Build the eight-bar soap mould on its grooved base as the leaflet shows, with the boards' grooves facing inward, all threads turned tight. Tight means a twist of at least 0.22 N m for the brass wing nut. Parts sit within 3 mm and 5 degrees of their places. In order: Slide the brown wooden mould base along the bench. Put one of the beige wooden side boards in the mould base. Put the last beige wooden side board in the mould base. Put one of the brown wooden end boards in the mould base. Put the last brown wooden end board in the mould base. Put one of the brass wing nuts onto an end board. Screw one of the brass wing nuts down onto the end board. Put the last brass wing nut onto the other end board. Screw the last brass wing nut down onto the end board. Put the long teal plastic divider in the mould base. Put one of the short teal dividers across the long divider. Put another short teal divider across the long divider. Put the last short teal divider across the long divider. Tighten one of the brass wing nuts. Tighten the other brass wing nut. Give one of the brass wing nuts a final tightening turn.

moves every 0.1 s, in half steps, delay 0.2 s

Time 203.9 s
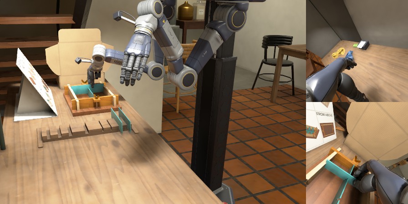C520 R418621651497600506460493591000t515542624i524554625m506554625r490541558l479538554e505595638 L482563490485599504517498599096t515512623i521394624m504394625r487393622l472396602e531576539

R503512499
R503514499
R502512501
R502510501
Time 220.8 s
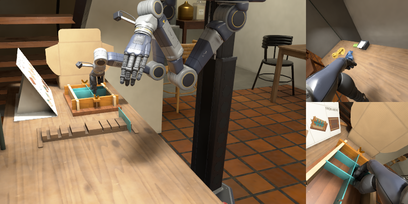C520 R424625637500600503463497593000t515540624i524553625m507553625r491540559l480537555e506595638 L482563490485599504517498599096t515512623i521394624m504394625r487393622l472396602e531576539

hold
R502500501t501509497i499495498m499496498l500500501
Rt500499500i500499500m500499500l500500501
Rt500499500i500502500m500501500l501500500
Rt500498500i500503500m500503500l501500500
Rt500497500i500504500m500504500
Rt500494500i500506500m500506500r500500502l500500501
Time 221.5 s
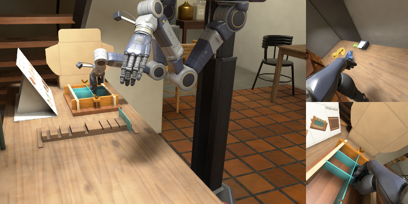C520 R424625637500600503463497593001t515538624i525554626m507555625r491540559l480537555e506595638 L482563490485599504517498599096t515512623i521394624m504394625r487393622l472396602e531576539

Rt500496500i499505500
Rr499501504l500500501
Rt500499500r499501504
Rm499500500l500501501
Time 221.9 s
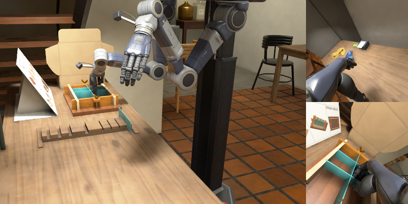C520 R424625637500600503463497593012t515533624i524560625m507561625r491540561l480537556e506595638 L482563490485599504517498599096t515512623i521394624m504394625r487393622l472396602e531576539

R502486501r500500502
R503466499r500500502l500501501
R509448491499494506500
R521442475497484514500l500500501
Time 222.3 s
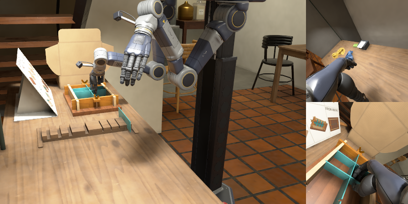C520 R424623637500600503463497593013t515533624i524561625m506561625r490540564l479538558e506595638 L482563490485599504517498599096t515512623i521394624m504394625r487393622l472396602e531576539

R532454458495474522500l500501501
R541476445495466529500
R547492439493460533500l500501501
R548500437492460536500
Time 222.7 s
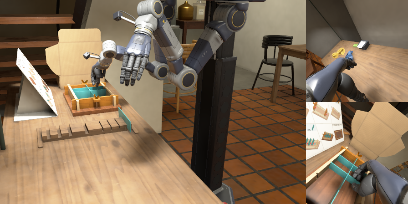C520 R428613630486599499450494587013t515533624i524561625m506561625r490541566l479539559e510595641 L482564490485599504517498599096t515512623i521394624m504394625r487393622l472396602e531576539

R549500436491458534500
R550500434493456530500
R550500429497454526500
R552500426500450521500
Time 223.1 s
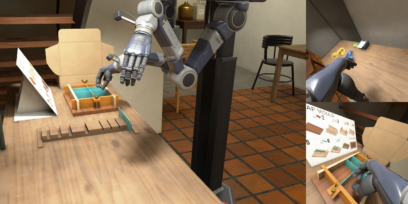C520 R438612616464592486429482568013t515533624i524561625m506561625r490540566l478539559e528593656 L482563490485599504517498599096t515512623i521394624m504394625r487393622l472396602e531576539

R552498421505448512500
R550498420510448503500
R547498423516450495500
R543496425523454487500
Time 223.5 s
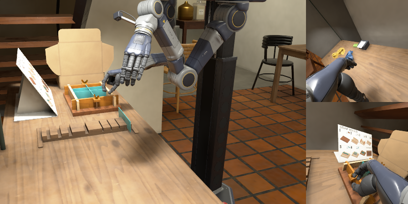C520 R449612598461588474411471536013t515533624i524561625m506561625r490540566l479539559e533588669 L482563490485599504517498599096t515512623i521394624m504394625r487393622l472396602e531576539

R542496427526456482500
R538496430528458479500
R537496432529460477500
R536496433529460477500
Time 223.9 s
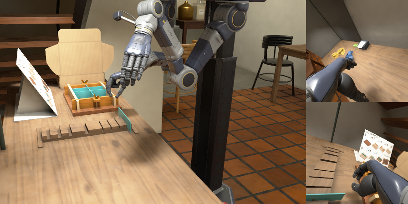C520 R458612582479595479402478499013t515533624i524561625m506561625r490540566l478539559e526591665 L482563490485599504517498599096t515512623i521394624m504394625r487393622l472396602e531576539

R535502440527462480500
R530514450522470485500
R520526468516480488500
R509534487
